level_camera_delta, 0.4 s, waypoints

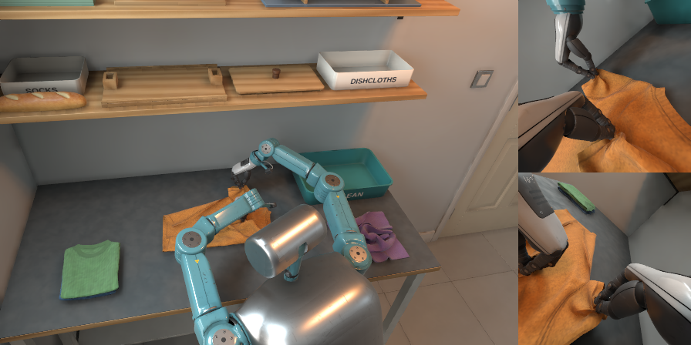R -5 1086 1202, 0 100 1, -100 0 -1, 0, tips 13 42 124, 22 47 125, 2 50 125. L 11 1129 1060, 1 100 0, 41 -1 -91, 0, tips 14 -44 125, 22 -49 125, 5 -49 126. Base. Camera 1950, 4 64 77, 100 -7 0

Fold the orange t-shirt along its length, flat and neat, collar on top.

R500500500t507534482i496477488m504489494 L501495503t506463481i496524487m500514492 B500500500
